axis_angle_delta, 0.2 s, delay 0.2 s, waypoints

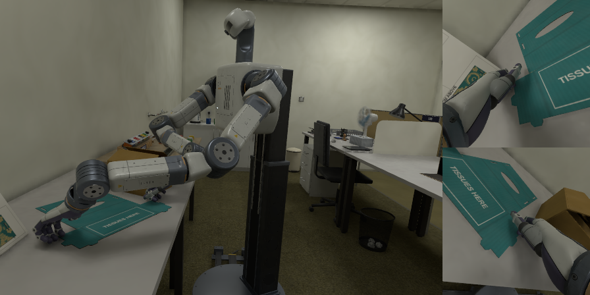R 393 98 -4, 1 -2 -100, 80 -60 2, 0, tips 64 96 80, 23 80 105, 5 83 109, -13 78 106, -31 68 91. L 685 288 -3, 2 0 -100, -68 73 -1, 0, tips 64 -96 79, 23 -80 105, 5 -83 110, -13 -79 106, -32 -68 91. Base. Camera 612 1052 394, -41 -89 -18, -91 41 5

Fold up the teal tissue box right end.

right position: 0.8 0.8 0.0; rotation: 0.85 0.53 0.07 1.5; index: 0.0 0.1 0.0; middle: 0.1 0.2 0.6; ring: 0.0 0.0 0.0; little: 0.0 0.0 0.0
left position: -1.1 -0.4 0.0; rotation: 0.30 0.95 -0.10 1.0; thumb: 0.1 0.0 -0.1; index: 0.0 -0.1 0.0; middle: 0.1 -0.4 0.4; little: 0.0 0.0 0.1
base: 0.0 0.0 0.0
